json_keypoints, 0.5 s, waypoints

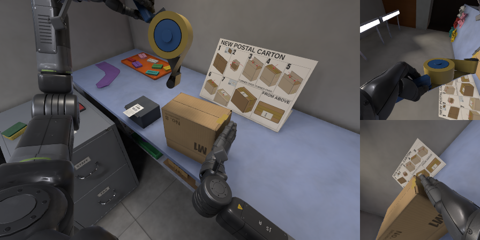R 453 216 952, 50 86 -8, 85 -51 -15, 29, tips 56 104 74, 27 143 97, 4 153 102, -18 145 97, -41 125 83. L 478 428 1260, 75 -33 -58, -1 86 -50, 13, tips 25 -34 124, 18 -63 126, 4 -60 125, -12 -55 120, -27 -56 109. Base. Head 35 40. Camera 95 53 1358, 59 43 -68, 57 -82 -3
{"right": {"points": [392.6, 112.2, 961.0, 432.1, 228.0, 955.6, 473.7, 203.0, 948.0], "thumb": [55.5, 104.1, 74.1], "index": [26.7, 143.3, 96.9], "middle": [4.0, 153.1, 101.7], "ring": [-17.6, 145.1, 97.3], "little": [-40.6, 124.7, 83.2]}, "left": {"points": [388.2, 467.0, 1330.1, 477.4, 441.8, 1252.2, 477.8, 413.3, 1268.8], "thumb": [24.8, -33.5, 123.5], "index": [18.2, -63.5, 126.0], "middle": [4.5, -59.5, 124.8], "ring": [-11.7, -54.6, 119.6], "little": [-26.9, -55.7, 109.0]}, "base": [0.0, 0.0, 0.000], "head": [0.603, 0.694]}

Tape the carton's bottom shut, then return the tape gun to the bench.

{"right": {"points": [392.6, 112.8, 956.0, 432.0, 228.7, 950.6, 473.6, 203.8, 942.9], "thumb": [55.6, 104.1, 74.0], "index": [26.7, 143.4, 96.9], "middle": [4.0, 153.2, 101.5], "ring": [-17.3, 144.2, 98.1], "little": [-40.6, 125.2, 82.1]}, "left": {"points": [406.5, 347.6, 1379.5, 478.5, 335.4, 1283.7, 479.0, 315.7, 1288.8], "thumb": [23.0, -73.5, 101.5], "index": [19.7, -39.0, 116.3], "middle": [4.2, -50.5, 120.7], "ring": [-10.7, -49.5, 117.6], "little": [-26.7, -56.4, 108.9]}, "head": [0.601, 0.693]}
